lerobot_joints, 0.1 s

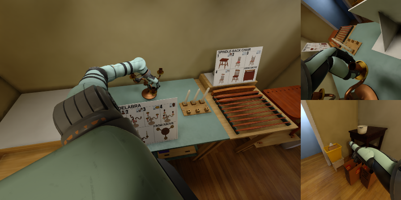R joints -28 44 44 99 55 -53 89, 277 -708 337, 74 6 -67, 8 -100 0, 0, tips 54 81 67, 19 68 88, 4 70 94. L joints 11 68 -20 65 126 -66 -53, 402 531 202, 0 3 -100, -74 67 2, 23, tips 14 -21 105, 20 -56 106, 6 -58 105. Torso joints 419. Base. Head 54 50. Camera 36 61 787, 37 52 -77, 81 -59 0
{"right_j1.pos": -27.6, "right_j2.pos": 44.1, "right_j3.pos": 44.0, "right_j4.pos": 98.7, "right_j5.pos": 55.3, "right_j6.pos": -53.4, "right_j7.pos": 89.1, "right_grip.pos": 0, "right_thumb_x.pos": 54.4, "right_thumb_y.pos": 80.5, "right_thumb_z.pos": 67.3, "right_index_x.pos": 19.0, "right_index_y.pos": 67.9, "right_index_z.pos": 88.1, "right_middle_x.pos": 4.2, "right_middle_y.pos": 70.4, "right_middle_z.pos": 93.7, "left_j1.pos": 11.4, "left_j2.pos": 67.8, "left_j3.pos": -19.6, "left_j4.pos": 65.3, "left_j5.pos": 125.7, "left_j6.pos": -66.3, "left_j7.pos": -52.9, "left_grip.pos": 29, "left_thumb_x.pos": 13.7, "left_thumb_y.pos": -21.0, "left_thumb_z.pos": 104.7, "left_index_x.pos": 20.3, "left_index_y.pos": -56.4, "left_index_z.pos": 105.6, "left_middle_x.pos": 5.5, "left_middle_y.pos": -57.7, "left_middle_z.pos": 105.3, "t1.pos": 418.5, "forward.pos": 0.0, "left.pos": 0.0, "turn_left.pos": 0.0, "pan.pos": 54.0, "tilt.pos": 50.0}

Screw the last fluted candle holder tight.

{"right_j1.pos": -27.5, "right_j2.pos": 44.1, "right_j3.pos": 44.0, "right_j4.pos": 98.7, "right_j5.pos": 55.3, "right_j6.pos": -53.5, "right_j7.pos": 89.1, "right_grip.pos": 0, "right_thumb_x.pos": 54.0, "right_thumb_y.pos": 80.8, "right_thumb_z.pos": 67.1, "right_index_x.pos": 19.1, "right_index_y.pos": 68.0, "right_index_z.pos": 88.1, "right_middle_x.pos": 4.3, "right_middle_y.pos": 70.1, "right_middle_z.pos": 93.8, "left_j1.pos": 25.2, "left_j2.pos": 61.6, "left_j3.pos": -22.2, "left_j4.pos": 46.2, "left_j5.pos": 134.2, "left_j6.pos": -95.2, "left_j7.pos": -71.6, "left_grip.pos": 11, "left_thumb_x.pos": 10.7, "left_thumb_y.pos": -31.0, "left_thumb_z.pos": 102.7, "left_index_x.pos": 19.3, "left_index_y.pos": -51.2, "left_index_z.pos": 104.4, "left_middle_x.pos": 4.7, "left_middle_y.pos": -53.2, "left_middle_z.pos": 104.2, "t1.pos": 418.6, "forward.pos": -0.2, "left.pos": 0.1, "turn_left.pos": 0.0, "pan.pos": 53.9, "tilt.pos": 50.0}
